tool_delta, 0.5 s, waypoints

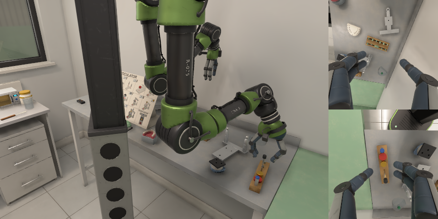R 379 491 668, -3 100 2, -82 -4 57, 45, tips 0 -31 145, 12 30 147, -12 30 147. L 253 307 1128, 0 100 0, 52 0 86, 74, tips 0 46 146, 12 -45 147, -12 -45 147. Base. Camera 639, 0 41 91, 100 0 0

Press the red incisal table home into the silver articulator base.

R500499522500500499499t500500500i500500500m500500500 L500500500500500500499t500500500i500500500m500500500
